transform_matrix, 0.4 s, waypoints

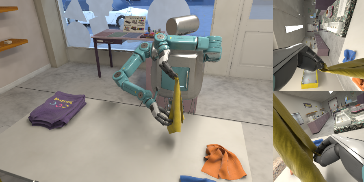R 591 56 963, 1 91 -42, 100 -1 0, 6, tips 17 40 121, 20 58 123, 4 64 124. L 579 55 1217, 26 66 -70, -96 13 -23, 0, tips 15 -42 125, 21 -49 125, 4 -46 125. Base. Camera 1457 180 1618, -82 -30 -48, -32 95 -4
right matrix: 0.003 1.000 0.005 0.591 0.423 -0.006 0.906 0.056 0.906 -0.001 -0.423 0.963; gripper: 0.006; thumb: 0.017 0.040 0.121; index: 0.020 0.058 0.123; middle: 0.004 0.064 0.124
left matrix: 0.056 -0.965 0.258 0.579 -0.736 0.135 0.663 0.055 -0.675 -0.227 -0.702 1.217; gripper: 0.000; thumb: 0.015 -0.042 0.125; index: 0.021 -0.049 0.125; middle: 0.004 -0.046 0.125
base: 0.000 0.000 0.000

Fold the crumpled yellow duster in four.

right matrix: 0.003 1.000 0.005 0.588 0.424 -0.006 0.906 0.056 0.906 0.000 -0.424 0.963; gripper: 0.010; thumb: 0.016 0.039 0.122; middle: 0.004 0.060 0.124
left matrix: 0.056 -0.965 0.257 0.579 -0.735 0.135 0.664 0.054 -0.675 -0.226 -0.702 1.217; thumb: 0.020 -0.077 0.106; index: 0.018 -0.025 0.113; middle: 0.005 -0.034 0.118
